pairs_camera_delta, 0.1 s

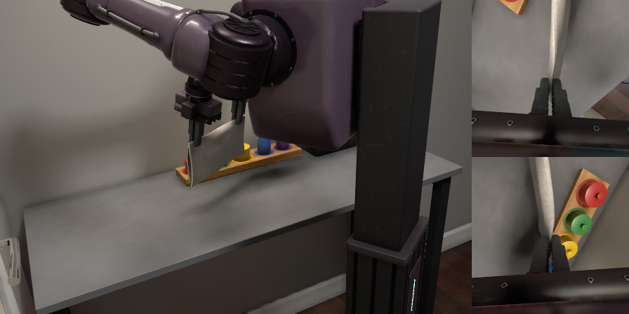R 3 -108 1316, -11 85 52, -81 -38 45, 4. L -103 -41 1180, -11 85 52, 81 38 -44, 4. Base. Camera 646, -7 -91 -41

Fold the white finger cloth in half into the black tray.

R: position x=-1 y=+0 z=-1 rotation rx=+0.1 ry=-0.1 rz=+0.0 grip=+1 | L: position x=-1 y=+0 z=-1 rotation rx=+0.0 ry=-0.1 rz=+0.0 grip=-1 | base forward=-1 left=-3 turn_left=-0.3
